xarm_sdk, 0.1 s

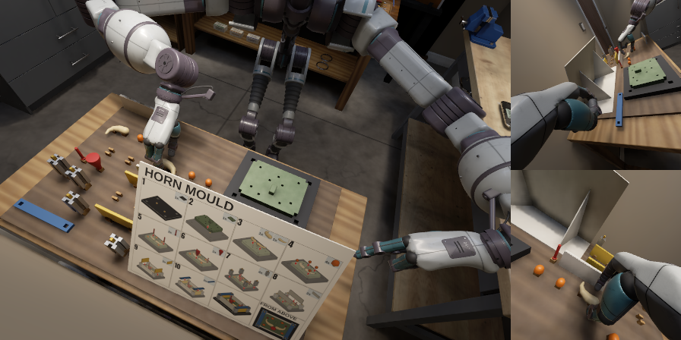R 721 -296 857, 11 -3 -99, 97 -23 12, 20, tips 22 30 154, 23 86 155, 9 55 93. L 928 302 954, 3 -14 -99, -26 95 -14, 0, tips 44 -96 117, 40 -136 150, 8 -50 80. Base. Camera 1135 -41 1494, -57 1 -82, -16 98 13
right.set_servo_cartesian([721.1, -295.9, 857.2, 173.2, 0.4, 76.8])
right.set_gripper_position(143)
right.move_thumb(21.6, 29.8, 153.7)
right.move_index(22.7, 86.0, 154.6)
right.move_middle(8.8, 54.6, 93.2)
left.set_servo_cartesian([928.4, 302.5, 953.8, -172.0, -0.7, -164.7])
left.set_gripper_position(0)
left.move_thumb(44.0, -95.5, 117.4)
left.move_index(39.9, -136.3, 149.9)
left.move_middle(7.7, -49.8, 80.1)
base.move(0.0, 0.0, 0.0)

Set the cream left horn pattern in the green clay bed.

right.set_servo_cartesian([721.1, -295.9, 843.2, 173.1, 0.3, 77.1])
right.set_gripper_position(147)
right.move_thumb(21.7, 29.9, 153.7)
right.move_index(22.6, 86.4, 154.6)
right.move_middle(8.8, 54.6, 93.3)
left.set_servo_cartesian([928.6, 302.3, 953.7, -172.0, -0.7, -164.7])
left.move_thumb(43.9, -95.5, 117.3)
left.move_index(39.5, -135.5, 149.6)
left.move_middle(7.7, -49.8, 80.0)
base.move(0.1, 0.0, 0.0)
